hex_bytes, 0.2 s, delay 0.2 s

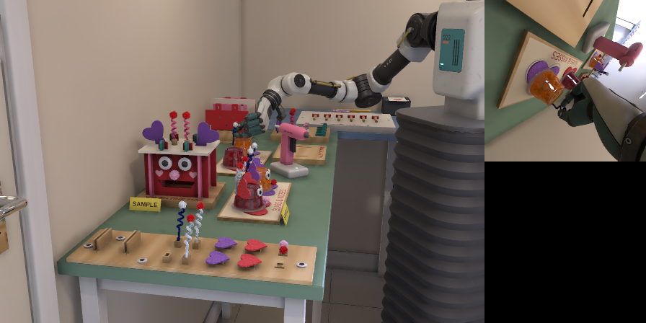R -16 347 1609, -92 35 -15, 30 41 -86, 0, tips 15 37 124, 16 57 125, 6 44 66, -10 42 58, -21 41 53. Base. Camera 434, 0 27 96, 100 0 0

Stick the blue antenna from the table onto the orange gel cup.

7F87F8809800800800FFF800800800800800800800800800800800800800800800800800800
